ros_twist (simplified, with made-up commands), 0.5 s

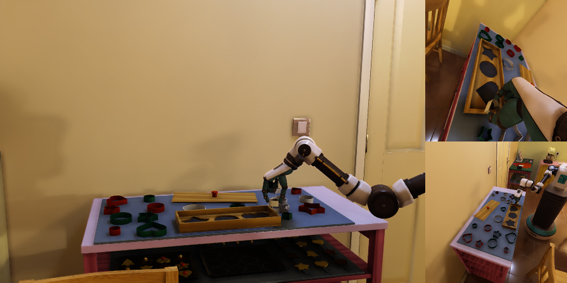R 678 -226 91, -1 1 -100, 100 7 -1, 17, tips 15 25 125, 15 69 125, 6 44 66, -10 41 59, -21 40 53. Base. Camera 529 1210 532, 25 -95 -16, -97 -26 0

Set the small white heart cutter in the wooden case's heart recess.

twist: {linear: {x: 0.102, y: 0.020, z: -0.073}, angular: {x: -0.01, y: -0.01, z: -0.64}}
gripper: {position: 0.002}
thumb: {thumb_x: 0.000, thumb_y: 0.000, thumb_z: 0.000}
index: {index_x: 0.000, index_y: 0.000, index_z: 0.000}
middle: {middle_x: 0.000, middle_y: 0.000, middle_z: 0.000}
ring: {ring_x: 0.000, ring_y: 0.000, ring_z: 0.000}
little: {little_x: 0.000, little_y: 0.000, little_z: 0.000}
cmd_vel: {linear: {x: 0.000, y: 0.000}, angular: {z: 0.000}}
